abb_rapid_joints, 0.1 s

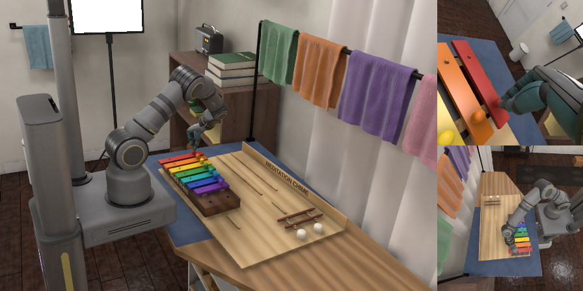R joints -2 44 29 92 23 48 -103, 419 280 108, 0 0 -100, -35 94 0, 0, tips 13 32 105, 14 43 105, 5 36 62. Torso joints 580. Base. Camera -250 -1035 838, 46 77 -44, 87 -49 4
MoveAbsJ [-2.1,44.2,29.2,91.8,23.4,48.3,-102.8], vmax, fine, tool0;
g_MoveTo 0.0;
Set_thumb [12.7,31.7,104.6];
Set_index [14.0,42.7,105.3];
Set_middle [5.2,36.1,61.8];
Set_torso [579.8];
Set_base [0.0,0.0,0.0];

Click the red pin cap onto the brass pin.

MoveAbsJ [-2.3,45.3,29.1,91.6,23.3,47.5,-103.2], vmax, fine, tool0;
Set_thumb [12.7,36.7,104.6];
Set_index [14.1,42.2,105.1];
Set_middle [5.2,36.2,61.9];
